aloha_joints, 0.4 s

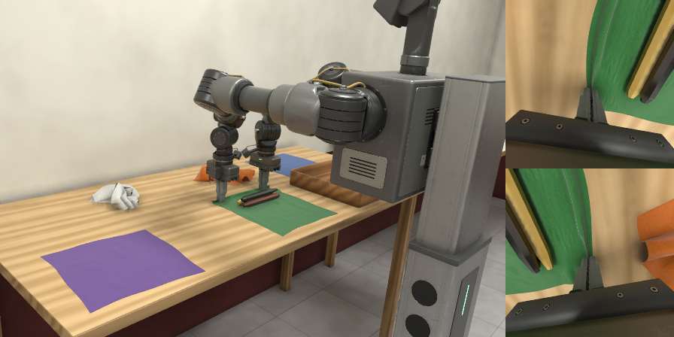R joints 95 3 -126 70 -58 16 -110, 597 -96 813, 1 0 -100, 100 1 1, 2. L joints 92 6 -117 70 -65 10 67, 594 107 813, 1 0 -100, -100 -2 -1, 2. Torso joints 704. Base. Camera -481 1079 1346, 67 -69 -28, -70 -71 7
[1.604, 0.107, -2.045, 1.223, -1.133, 0.182, 1.166, 0.02, 1.662, 0.050, -2.192, 1.230, -1.004, 0.274, -1.917, 0.02, 0.704, 0.000, 0.000, 0.000]

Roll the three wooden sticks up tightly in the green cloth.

[1.601, 0.105, -2.047, 1.222, -1.137, 0.185, 1.166, 0.00, 1.659, 0.048, -2.193, 1.229, -1.007, 0.282, -1.918, 0.00, 0.704, 0.000, 0.000, 0.000]
